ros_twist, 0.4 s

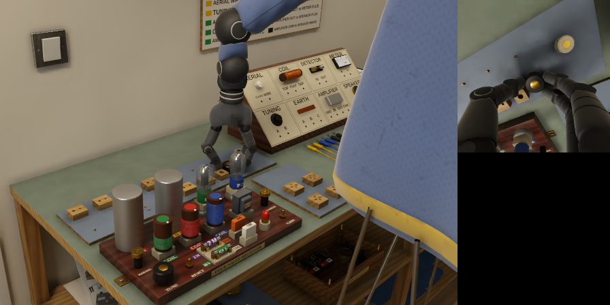R 714 -181 35, 0 0 -100, -49 -87 0, 32, tips 0 -28 177, 15 27 179, -15 27 178. Base. Camera -166 665 670, 65 -62 -44, -68 -73 4

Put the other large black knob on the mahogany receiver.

twist: {linear: {x: 0.000, y: 0.000, z: 0.000}, angular: {x: 0.00, y: 0.00, z: 0.00}}
gripper: {position: 0.012}
thumb: {thumb_x: 0.000, thumb_y: 0.096, thumb_z: -0.048}
index: {index_x: 0.000, index_y: -0.077, index_z: -0.033}
middle: {middle_x: 0.000, middle_y: -0.070, middle_z: -0.030}
cmd_vel: {linear: {x: 0.000, y: 0.000}, angular: {z: 0.000}}
